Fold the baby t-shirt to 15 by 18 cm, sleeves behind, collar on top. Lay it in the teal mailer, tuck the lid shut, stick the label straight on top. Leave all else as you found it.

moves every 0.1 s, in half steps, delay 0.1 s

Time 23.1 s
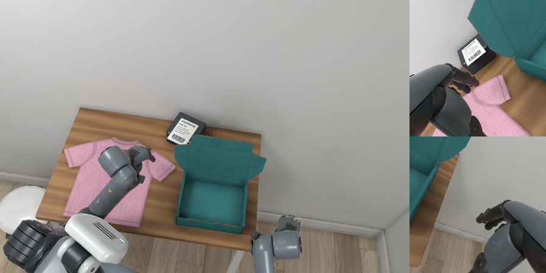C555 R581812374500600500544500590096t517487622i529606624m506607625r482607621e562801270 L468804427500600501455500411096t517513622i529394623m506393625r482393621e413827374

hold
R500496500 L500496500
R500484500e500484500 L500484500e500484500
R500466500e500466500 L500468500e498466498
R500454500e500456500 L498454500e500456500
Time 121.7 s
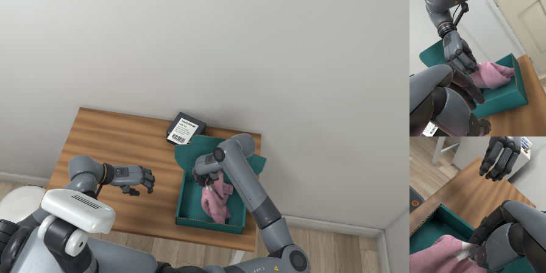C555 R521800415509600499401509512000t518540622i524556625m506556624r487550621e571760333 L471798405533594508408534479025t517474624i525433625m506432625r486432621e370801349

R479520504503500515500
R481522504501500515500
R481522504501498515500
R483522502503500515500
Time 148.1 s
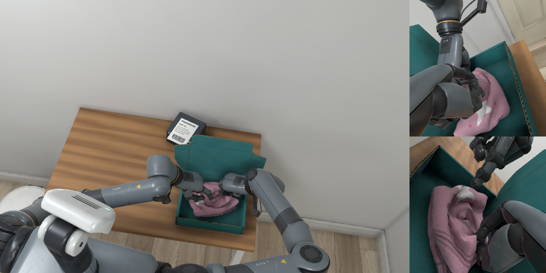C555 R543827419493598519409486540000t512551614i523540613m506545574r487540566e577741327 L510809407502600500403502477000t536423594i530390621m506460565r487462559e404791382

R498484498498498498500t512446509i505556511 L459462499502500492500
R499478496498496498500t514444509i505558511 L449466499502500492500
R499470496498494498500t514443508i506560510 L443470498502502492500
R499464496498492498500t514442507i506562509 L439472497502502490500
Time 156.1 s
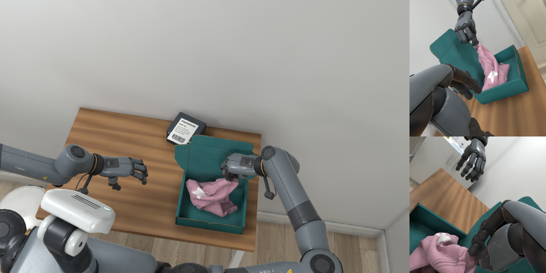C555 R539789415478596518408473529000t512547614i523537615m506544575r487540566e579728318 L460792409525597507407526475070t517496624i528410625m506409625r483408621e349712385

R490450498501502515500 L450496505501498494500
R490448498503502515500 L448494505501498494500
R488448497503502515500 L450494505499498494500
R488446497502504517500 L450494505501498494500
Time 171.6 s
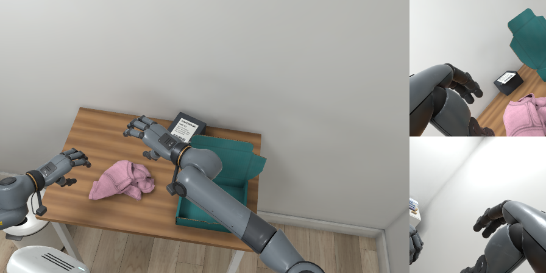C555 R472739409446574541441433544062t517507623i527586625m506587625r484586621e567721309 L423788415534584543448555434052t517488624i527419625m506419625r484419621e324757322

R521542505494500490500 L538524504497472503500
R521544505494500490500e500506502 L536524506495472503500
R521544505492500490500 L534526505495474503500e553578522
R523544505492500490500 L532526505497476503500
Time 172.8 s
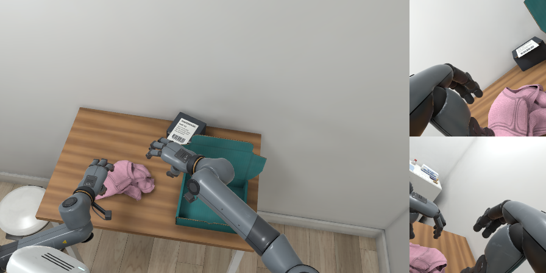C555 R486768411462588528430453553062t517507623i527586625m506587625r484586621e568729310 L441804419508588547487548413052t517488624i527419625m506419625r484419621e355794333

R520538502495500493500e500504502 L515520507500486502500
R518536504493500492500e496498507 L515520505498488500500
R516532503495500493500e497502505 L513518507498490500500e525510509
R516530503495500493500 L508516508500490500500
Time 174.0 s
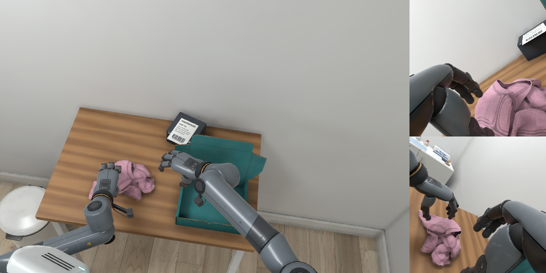C555 R495785412472594521425465556062t517507623i527586625m506587625r484586621e567732312 L446813422499588547501547412052t517488624i527419625m506419625r484419621e368799335

hold
L500506502
L500514502
L500520502
L500522502
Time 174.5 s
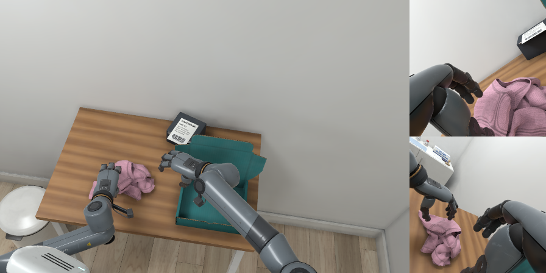C555 R495785412472594521425465556062t517507623i527586625m506587625r484586621e567732312 L446815422499588547501547412052t517488624i527419625m506419625r484419621e367799335

L498524502
L497524503
L499524504
L500524502
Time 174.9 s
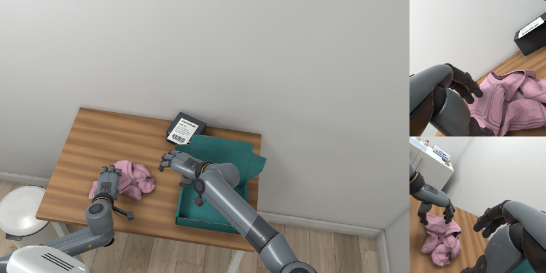C555 R495785412472594521425465556062t517507623i527586625m506587625r484586621e567732312 L445820423499588547501547412052t517488624i527419625m506419625r484419621e367799334

L500520502e499500504
L500516502e499498504
Le500500502
L500502500
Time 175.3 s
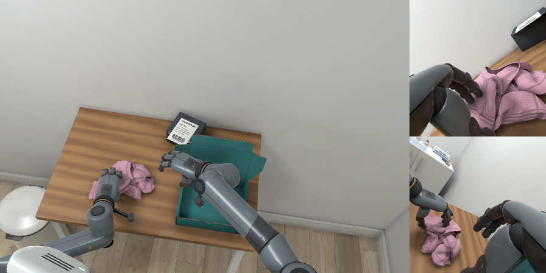C555 R495785412472594521425465556062t517507623i527586625m506587625r484586621e567732312 L445825423499588547501547412052t517488624i527419625m506419625r484419621e367799334

hold
hold
Lt500495500i499505500m500506500r501506500
L500502502t500489500i499511500m500511500r501511500
Lt500488500i499512500m500512500r501512500
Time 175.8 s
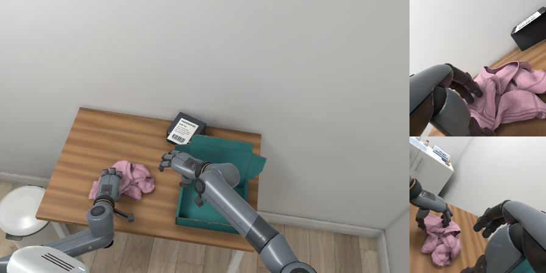C555 R495785412472594521425465556062t517507623i527586625m506587625r484586621e567732312 L445825423500588547501547412047t517486624i526422625m506422625r485422621e367800334

L500502502t500489500i499507500m500505500r500505500
Lt500496500i500505500m500505500r500505500
Li500501500m500501500r500504500
Lt501492498i499506499m500504499r501508500
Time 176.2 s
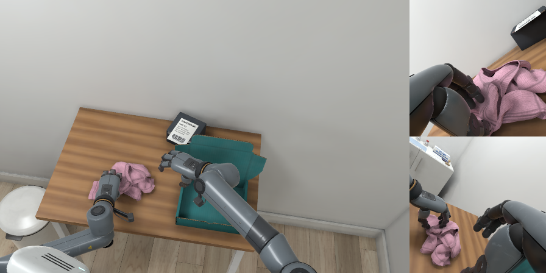C555 R495785412472594521425465556062t517507623i527586625m506587625r484586621e567732312 L445825424499588547501547412026t517474624i525432625m506431625r485431621e367800334

Lt501482495i499511497m500506498
Lt502479493i499513496m500508497r500505500
Lt502479492i499513496m500508498r500503500
Lt502486494i499509497m500506498r500503500
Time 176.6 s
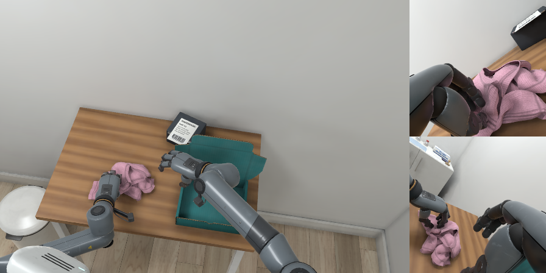C555 R495785412472594521425465556062t517507623i527586625m506587625r484586621e567732312 L445825424500588547501547412001t518458619i525443622m506439622r486438621e367800334

Lm500504499r500503500
Lt502488495i499511497m500504500r500503500
Lt502488495r500503500
Lt503487495i499513496m500503500r500503500
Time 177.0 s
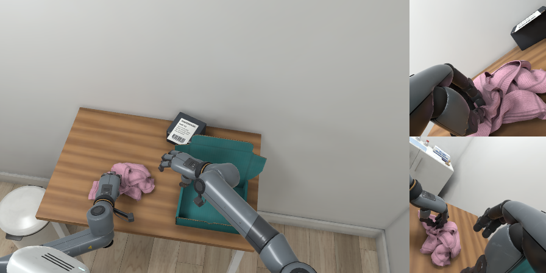C555 R495785412472594521425465556062t517507623i527586625m506587625r484586621e567732312 L445825424500588547501547412000t517455619i525442623m506444622r486442621e367800334

Li499513495m500503499r500503500
L500496500t503486494i499514495m500503499r500503500
R502498498 L500484500t503486494i499515495m500503500r500503500
R503498497502498502500 L500474500t503486494m500503500
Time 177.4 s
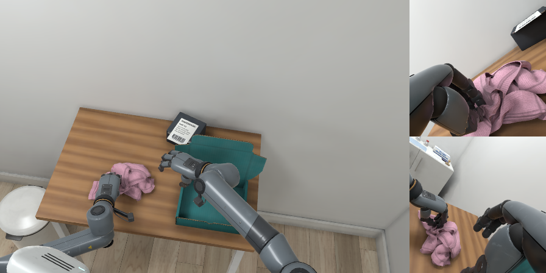C555 R495785412472594521425465556062t517507623i527586625m506587625r484586621e567732312 L445825424500588547501547412000t516454619i525442624m506447621r487446621e367800334

R501498496503498505500 L498466500500502500500t503486494i499516494
R503498497503498505500 L496460499t504485494m500503499r500502500
R503496497505498505500 L498456500500502500500i499517494m500503499
R503496497505496505500 L498454502500504500500t504485493i499517493e491490512
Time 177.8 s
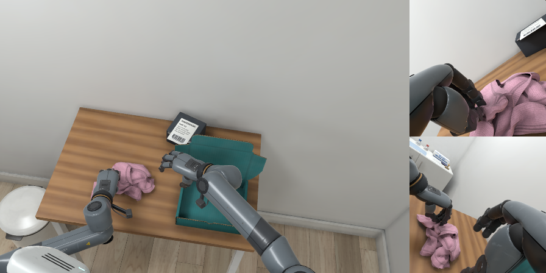C555 R495785411468592523426461554062t517507623i527586625m506587625r484586621e568734310 L445815424500588547500547412000t516453619i524442625m506448622r487448621e367799335

R501496496503496505500 L496450501500504500500t504484493i499518493m500504499r500502500e489488514
R501498496503496507500 L494446501500504500500e493490513
R503498497505496507500 L494442499500504500500e495490513
R503498495505496507500 L494440499500504500500t504483492i498519492e495490515
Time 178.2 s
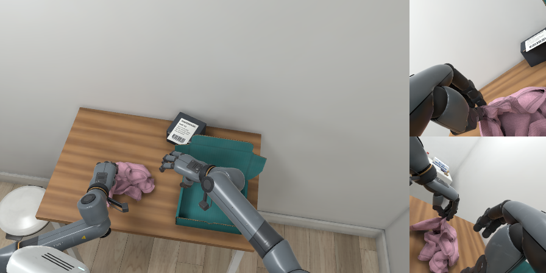C555 R496784410464590524426457551062t517507623i527586625m506587625r484586621e568736309 L444805424502588547497547412000t516453620i524442625m506448623r487450621e365797337

R503498495505496507500 L494438501500506500500m500505498r500501500e494488517
R503496497505496507500 L494436501500506500500e494488519
R503496497505496507500 L492434500502506500500
R503498495505496507500 L490432500504506501500
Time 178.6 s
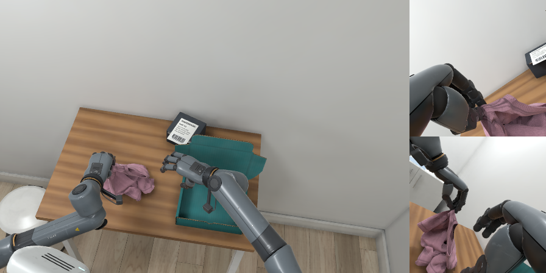C555 R496783409458587527427450546062t517507623i527586625m506587625r484586621e569740307 L442789424504588547493548412000t516453620i524442625m506449623r487451621e363794342

R501496494505496507500 L490432500504506501500
R501496496505496507500 L490432500504508499500
R503498497505496507500 L488432499506508499500e488480518
R503498495504496509500 L488432499508508500500e486478519
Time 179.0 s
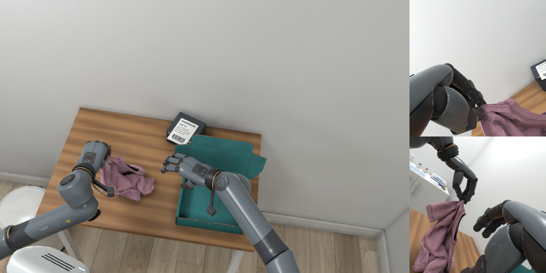C555 R496782409452583529428444542062t517507623i527586625m506587625r484586621e569744305 L440774424507586550488551415000t516453620i524442625m506449623r487451621e362790346

R503496495502496509500 L488432499508508500500
R503498497503496507500 L488434499509508498500
R503498497505498507500 L485436501509508498500
R501498496505496507500 L485438501509508498500
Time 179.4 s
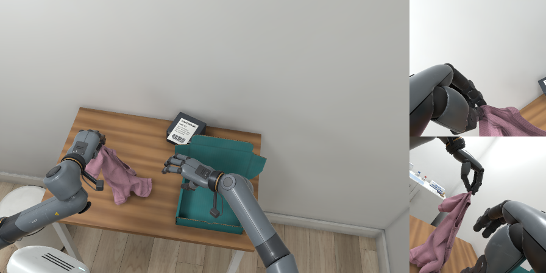C555 R497781408447579530431439539062t517507623i527586625m506587625r484586621e569748304 L437760424511583555483556419000t516453620i524442625m506449623r487451621e359787349

R501498496503496507500 L488442499509508498500
R503496497503498505500 L488446499507508497500
R501498496503498505500e497518495 L488450499507508497500t504483492e488482510
R501498496503496505500e494524499 L488454499509506498500
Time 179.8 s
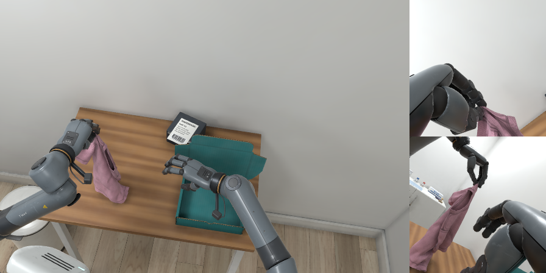C555 R497781407443576531433435535062t517507623i527586625m506587625r484586621e568751303 L435747424516579559479561424000t516453620i524442625m506449623r487451621e357783351

R501500496501498504500 L490458500508506500500
R502498498501498504500 L492468500504504499500m500505497
L496482499502502498500i498520492
R500500500500500500500
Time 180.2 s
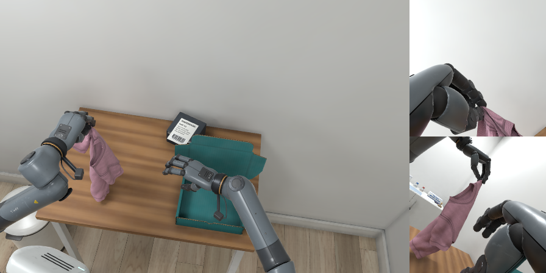C555 R497780406440574531434433534062t517507623i527586625m506587625r484586621e568754302 L433741424519577561478564427000t516453620i524442625m506449623r487451621e356781353

hold
Lt504482491r500501500
hold
hold
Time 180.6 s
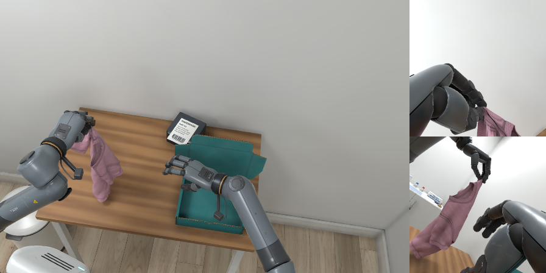C555 R497780406440574531434433534062t517507623i527586625m506587625r484586621e568754302 L433740424519577562477564427000t516453620i524442625m506449623r487451621e356781353

hold
hold
hold
hold
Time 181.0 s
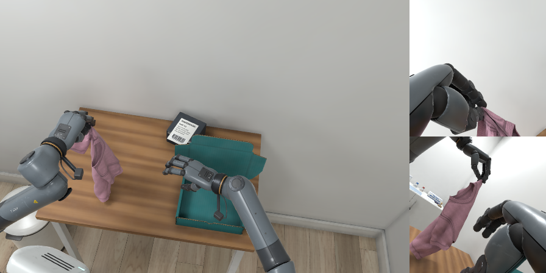C555 R497780406440574531434433534062t517507623i527586625m506587625r484586621e568754302 L433740424519577562478564427000t516453620i524442625m506449623r487452621e356781353

hold
hold
hold
hold
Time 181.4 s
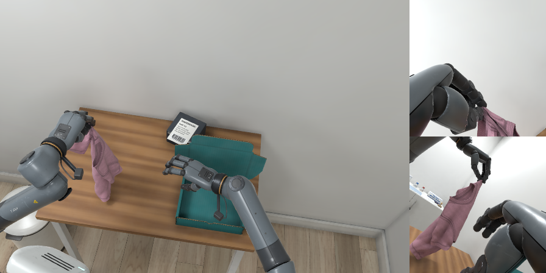C555 R497780406440574531434433534062t517507623i527586625m506587625r484586621e568754302 L433740424519577561478564427000t516453620i524442625m506449623r487452621e356781353

hold
hold
hold
hold
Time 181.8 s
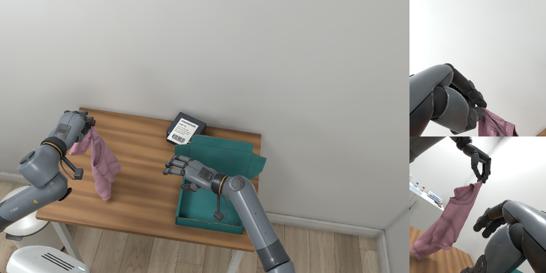C555 R497780406440574531434433534062t517507623i527586625m506587625r484586621e568754302 L433740424519577562478564427000t516453620i524442625m506449623r487452621e356781353

hold
hold
hold
hold
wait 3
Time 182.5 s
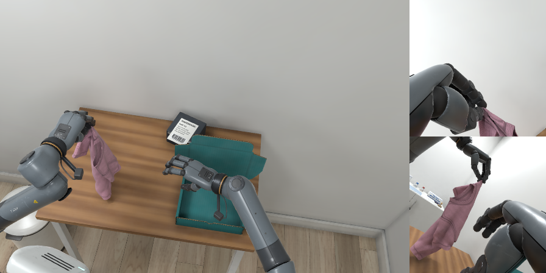C555 R497780406440574531434433534062t517507623i527586625m506587625r484586621e568754302 L433740424519577561478564427000t515453620i524443625m506448623r487452621e356781353

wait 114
Re496514499
Re491536496
Re483554492
Re479558493
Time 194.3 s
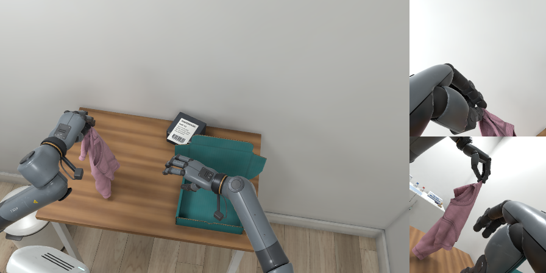C555 R497780407440574531434433534062t517507623i527586625m506587625r484586621e566761301 L433740424519577561478564427000t515453620i524443625m506448623r487452621e356781353

Re475560494
Re468564497
R498502500498502502500t500497500i500503500m500502500r500503500e468556495
R494502499495508505500e479536491
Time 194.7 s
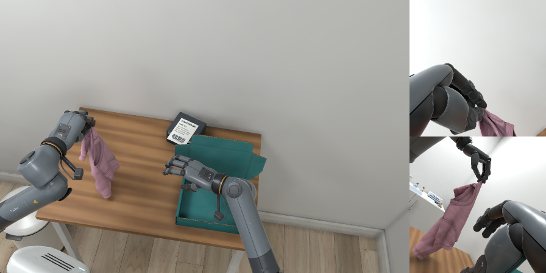C555 R497780406440574530434433534062t517507623i527586625m506586625r484586621e561771301 L433740424519577561478564427000t515453620i524443625m506448623r487452621e356781353

R490500498494510509500i500502500m500502500
R486498497494512511500t500499500
R484498497491514512500
R484500497491516512500
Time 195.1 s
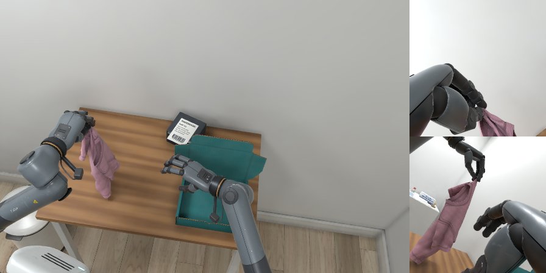C555 R495780406438572532442431543067t517505623i527589625m506588625r484589621e559776297 L433740424519577561478564427000t515453620i524443625m506448623r487452621e356781353

R482500496491516514500
R482500496491518514500
R480500498489518514500
R480500498488520516500
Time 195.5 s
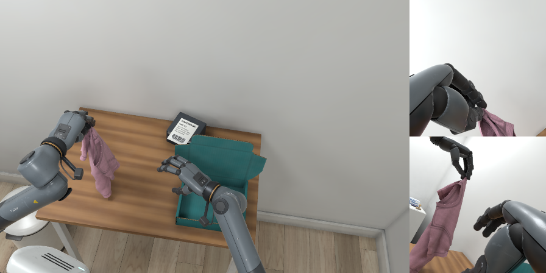C555 R491780406435567535456429555068t517505623i527589625m506589625r484589621e560776293 L433740424519577561478564427000t515453620i524443625m506448624r487452621e356781353

R479500495488520518500
R479500495486522517500
R482502498486520515500
R482500496491516514500e500502492
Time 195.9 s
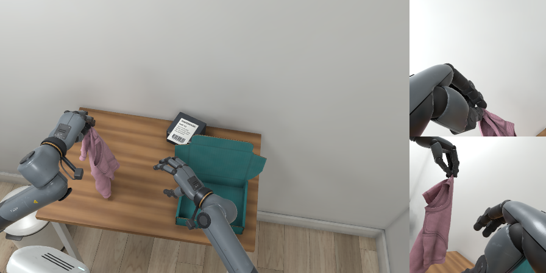C555 R486780405432563538475431568068t517505623i527589625m506589625r484589621e564770290 L433740424519577562478564427000t515453620i524443625m506448624r487452621e356781353

R477498493493514513500e471554483
R479498493493514513500e438594474
R480500496488520516500e408614470
R480502498486524519500e390610470
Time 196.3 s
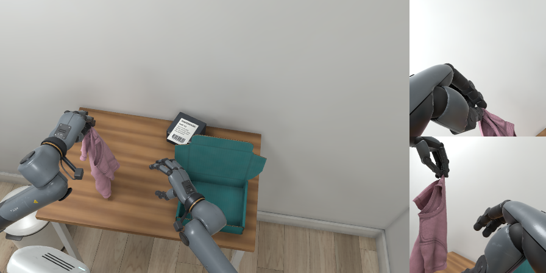C555 R482780404430558542490434574068t517505623i527589625m506589625r484589621e552787286 L433740424519577561478564427000t515453620i524443625m506448624r487452621e356781353

R478502497486524519500e381596472 L498500500
R476500497486524519500e378576476
R477500495486526519500
R477502495486524517500
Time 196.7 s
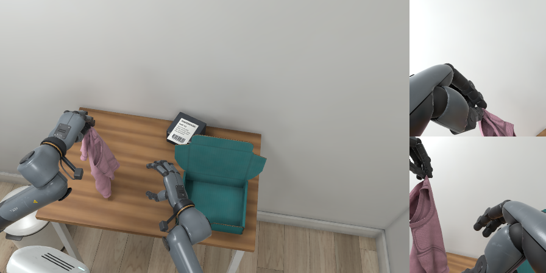C555 R477779404430553547510442581068t517505623i527589625m506589625r484589621e532802282 L433740424519577561478564427000t515453620i524443625m506448624r487452621e356781353

R475502494486524517500e399528484
R472500496486524519500e411518485
R474500496486522519500e419510486
R475500494486522517500e425504488
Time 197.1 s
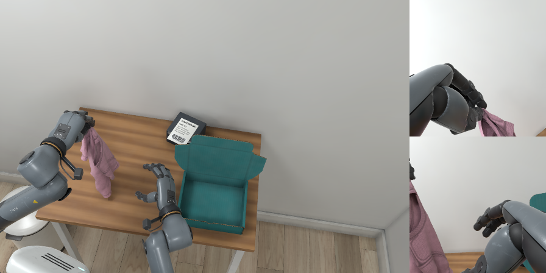C555 R471779403432548555536456582068t517505623i527589625m506589625r484589621e505809277 L433740424519577561478564427000t515453620i524443625m506448624r487452621e356781353

R475500494488522518500e431500489
R477500495488522518500e437498490
R476500497486520515500e444494492
R476498497488520516500e452492496
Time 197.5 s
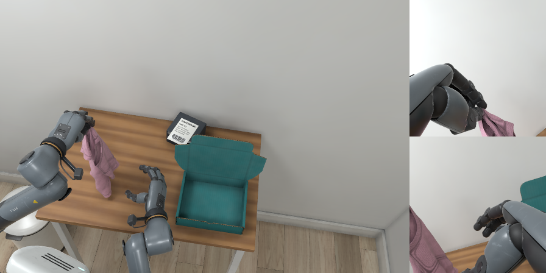C555 R466779402435545561553469579068t517505623i527589625m506589625r484589621e493809275 L433740424519577561478564427000t515453620i524443625m506448624r487452621e356781353

R480500496491518514500e462494496
R488500497494510509500
Lt505483492
hold
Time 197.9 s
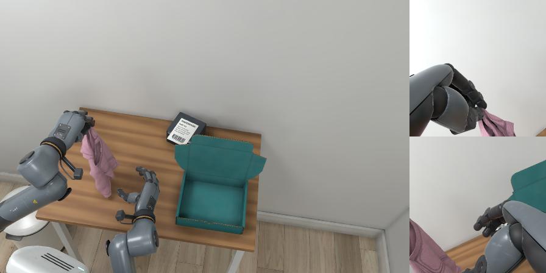C555 R462779402438543566565481573068t517505623i527589625m506589625r484589621e485808275 L433740424519577562478564427000t515453620i524443625m506448624r487452621e356781353

hold
hold
hold
hold
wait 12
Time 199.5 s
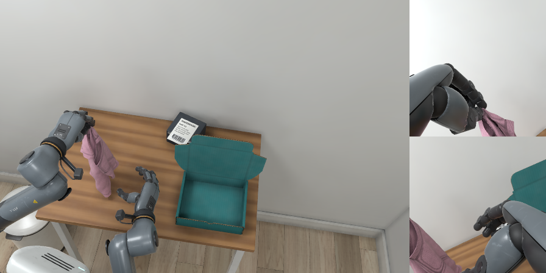C555 R462779402438543566565481574068t517505623i527589625m506589625r484589621e485808275 L433740424519577561478564427000t515453620i524443625m506448624r487452621e356781353

hold
hold
hold
hold
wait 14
